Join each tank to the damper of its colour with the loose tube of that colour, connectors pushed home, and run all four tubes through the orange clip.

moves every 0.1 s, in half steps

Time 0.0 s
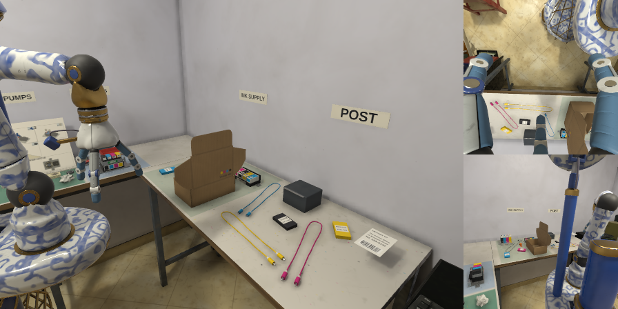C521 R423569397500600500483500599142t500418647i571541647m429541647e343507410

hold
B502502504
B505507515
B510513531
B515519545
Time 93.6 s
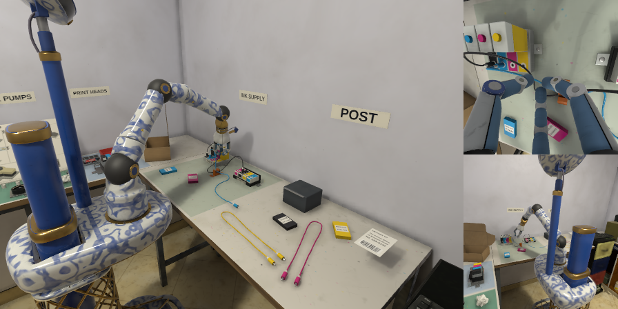C521 R487622585496593537508537408011t500479647i509505647m491505646e429532517

hold
hold
hold
hold
hold
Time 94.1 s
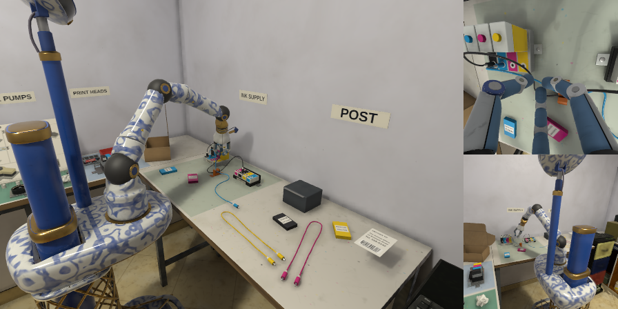C521 R487622585496593537508537408011t500479647i509505647m491505646e429532517

Ri506503500m494503500
hold
Ri505503500
hold
hold
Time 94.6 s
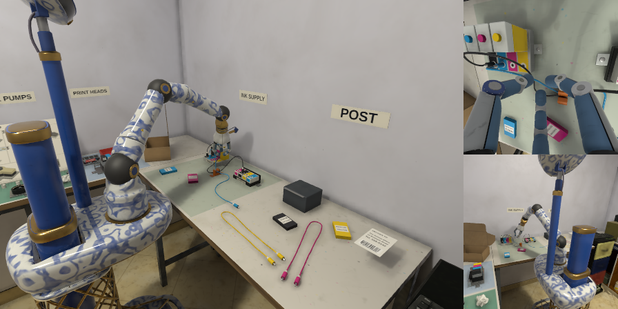C521 R487622585496593537508537408020t500479647i514508647m486508646e429532517

hold
hold
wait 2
R503504470
R507508439498498499500
R508508425492484494500
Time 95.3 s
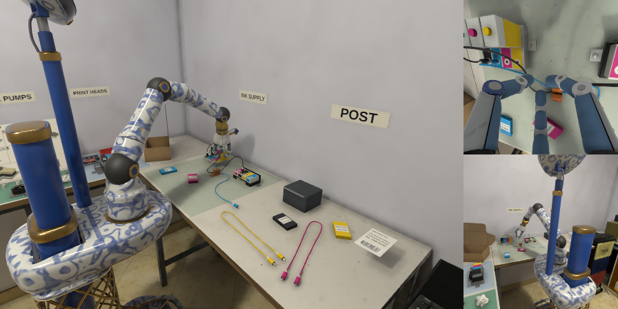C521 R488623579496593537509537408020t500479647i515508647m486508646e429529514

R508508428485468490500
R508506438479458488500
R506506447475452486500
R504506452474448487500
R503506457475446490500
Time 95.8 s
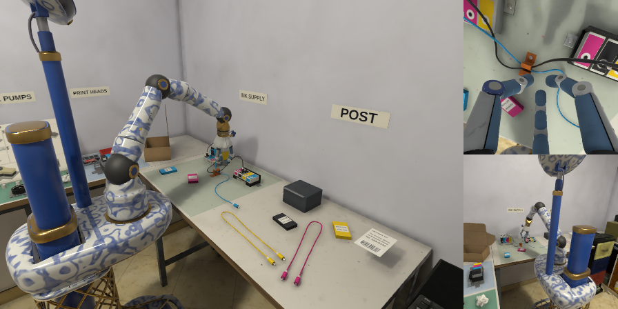C521 R489625562496598518547517414020t500479647i515509647m486508646e430527511

R505506461476444492500
R504504462478444493500
R503504464478446496500
R504504465477446497500
R504506465477446500500
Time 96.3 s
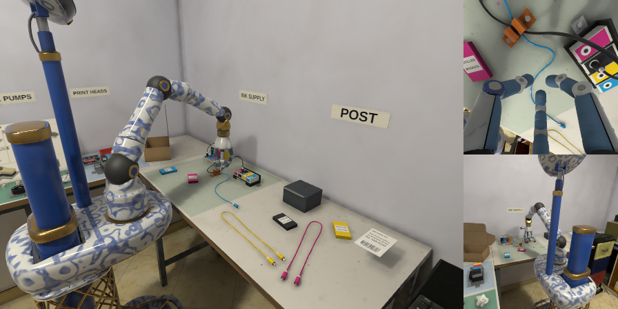C521 R490626551498600495585499448020t500479647i515509647m486508646e430528512

R503504467477446500500
R503504467478446503500
R502504468479446504500
R505506468478444506500
R502504468479444507500
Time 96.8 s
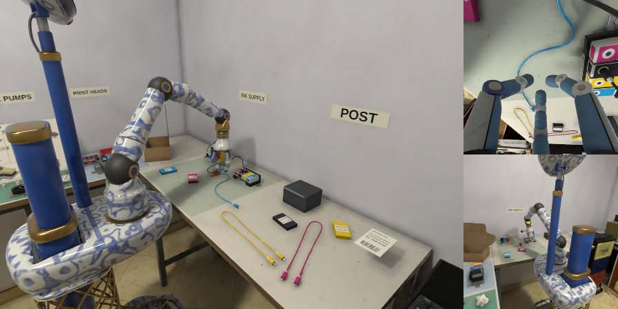C521 R491627541503597475600497497020t500479647i515509647m486508646e431529513

R502504468478446508500
R502504468478448508500e494504508
R502506471480446510500
R501504470479446511500
R502504468477448513500
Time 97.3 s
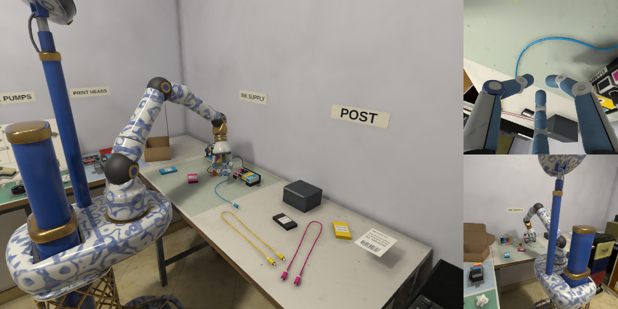C521 R492628533511591461588510547020t500479647i515509647m486508646e430529514

R502504468477448513500
R503504470479446514500
R502504468479448514500
R502504468479448514500
R502504468478448516500
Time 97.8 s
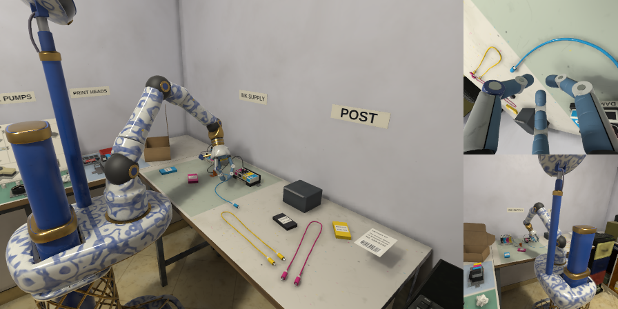C521 R493630524521584451553532578020t500479647i515509647m486508646e429528512

R501506466476448517500
R503506464475448516500
R501504466478450516500
R501504466476450517500
R504506462475450516500
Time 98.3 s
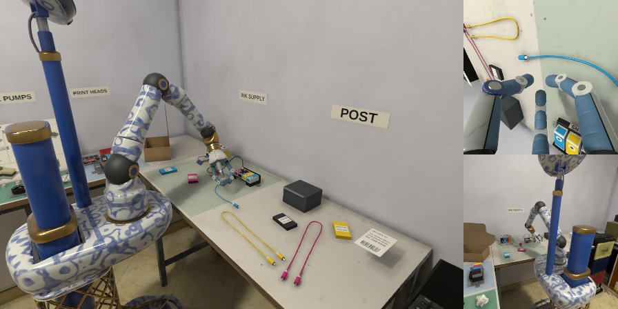C521 R493631514533578446505555583020t500479647i515509647m486508646e428525510

R502506461475450516500
R502506458475450519500
R503508457474450517500
R505512461476454514500
R506516464480462512500
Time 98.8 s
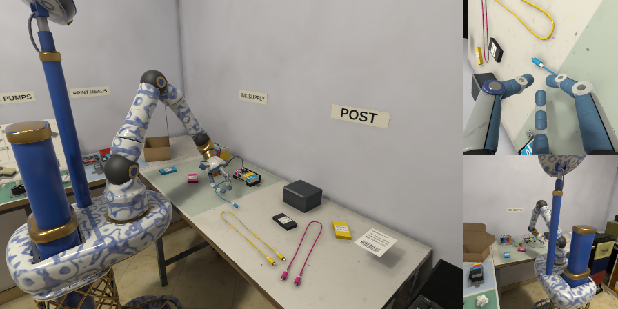C521 R495633503546572448461569560020t500479647i515509647m486508646e427523507

R508526471488476509500
R510534477495488503500
R507524488
hold
hold
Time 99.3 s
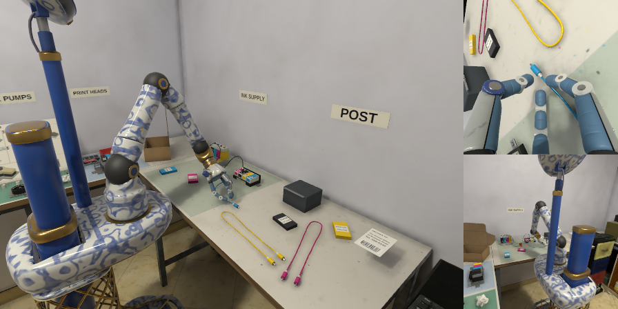C521 R496639498549571449451571551020t500479647i515509647m486508646e429525509

hold
R514506488500506500500
R527512478499510502500
R530518475499508502500
R523520480500504500500
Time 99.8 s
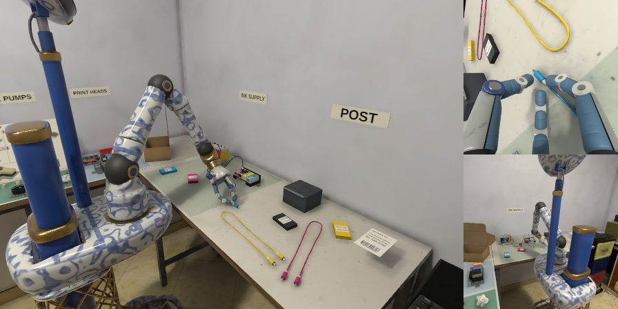C521 R501641494546571446453571553020t500479647i515509647m486508646e433527510

R511520489
R502520497
R500512500
R501508498i501506502m498505502
Ri502511503m498510503
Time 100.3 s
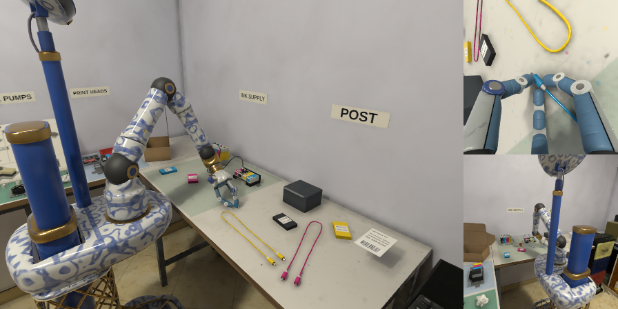C521 R502644493546571446454571553017t500479647i514504645m486504645e435530512

Ri502515503m497514504
Ri489504500m511503500
Ri479495489m520495490
hold
Ri487499493m512499494
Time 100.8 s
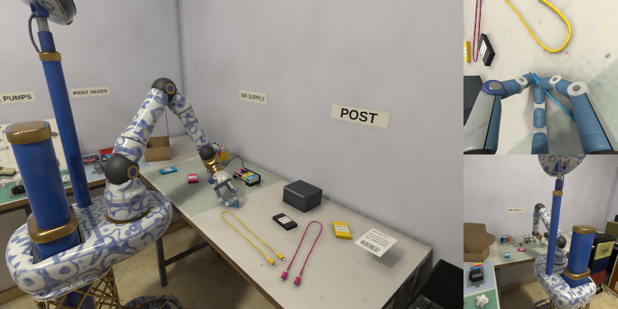C521 R502645493546571446454571553009t500479647i508502643m492502643e435530512

Ri488502495m512502496
hold
Ri489502496m511502496
hold
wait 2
R500472500
